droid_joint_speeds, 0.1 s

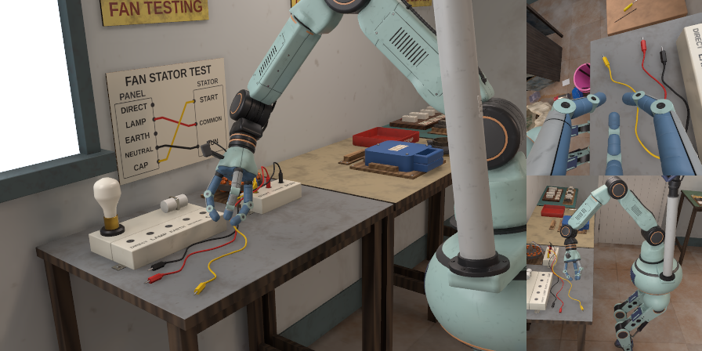R joints -13 30 104 46 54 17, 414 253 106, -20 58 -79, 74 -45 -51, 29, tips 0 -22 147, 19 11 147, -20 11 147. Torso joints 259. Base. Camera -407 1021 517, 65 -71 -28, -74 -67 -5

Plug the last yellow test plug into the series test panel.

[-0.17, 0.09, -0.01, 0.11, -0.07, 0.68, 0.80, 0.000, 0.000, 0.000, 0.000, 0.000, 0.000, 0.000, 0.000, 0.000, 0.000, 0.000, 0.000, 0.00]
